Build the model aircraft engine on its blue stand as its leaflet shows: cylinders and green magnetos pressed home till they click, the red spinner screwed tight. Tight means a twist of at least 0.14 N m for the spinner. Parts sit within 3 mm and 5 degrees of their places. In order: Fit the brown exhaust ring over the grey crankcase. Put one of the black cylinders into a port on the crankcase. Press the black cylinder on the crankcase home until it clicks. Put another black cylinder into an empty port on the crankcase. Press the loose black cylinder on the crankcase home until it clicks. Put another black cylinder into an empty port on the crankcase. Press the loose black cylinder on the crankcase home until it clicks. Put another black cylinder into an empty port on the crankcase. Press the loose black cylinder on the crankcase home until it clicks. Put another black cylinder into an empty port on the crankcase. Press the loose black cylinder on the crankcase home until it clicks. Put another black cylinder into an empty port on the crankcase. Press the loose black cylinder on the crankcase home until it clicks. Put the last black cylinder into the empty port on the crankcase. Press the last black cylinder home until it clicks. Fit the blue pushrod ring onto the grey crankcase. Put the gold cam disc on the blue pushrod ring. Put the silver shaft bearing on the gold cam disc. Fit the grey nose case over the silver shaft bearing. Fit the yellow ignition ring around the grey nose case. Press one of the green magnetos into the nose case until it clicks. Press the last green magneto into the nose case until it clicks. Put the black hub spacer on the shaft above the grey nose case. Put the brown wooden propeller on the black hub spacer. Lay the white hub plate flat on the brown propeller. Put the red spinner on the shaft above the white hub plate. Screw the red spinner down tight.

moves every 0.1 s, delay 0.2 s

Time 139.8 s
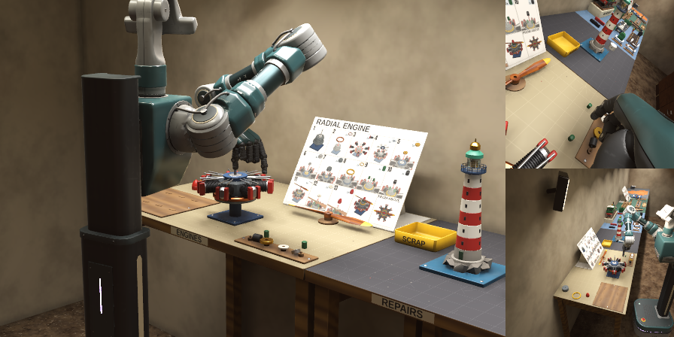C512 R496608755507599508581499441058t516497624i515596625m506544574r490540566l478539560e529525723

R508517471498534502500e526519480
R508517471499534502500
R508518470499533502500
R508517470499533502500
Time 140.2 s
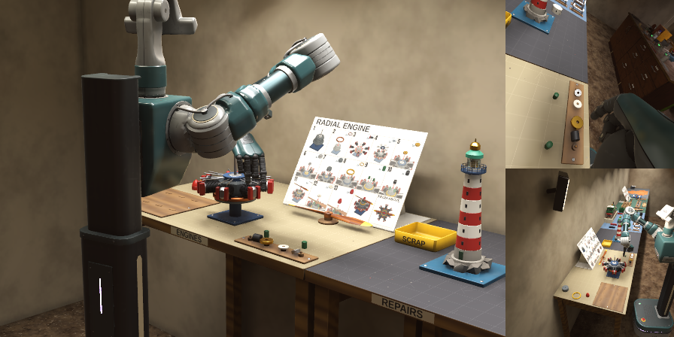C512 R500616743506600501541499409058t516497624i515596625m506544574r490540566l478539560e538532717

R508517471499533502500e531529456
R508517472500532502500e532540448
R507516473500530502500e527541444
R505511479500523501500e517533454
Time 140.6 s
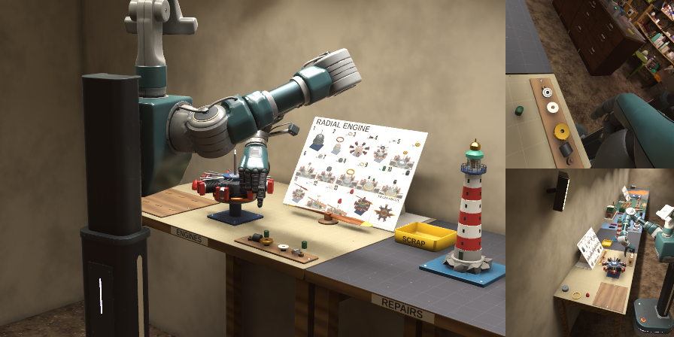C512 R504624729502600497486498401058t516497624i515596625m506544574r490540566l478539560e550541702

R503507486500516501500e508518467
R500504493500508500500e503506483
Re501502494
hold
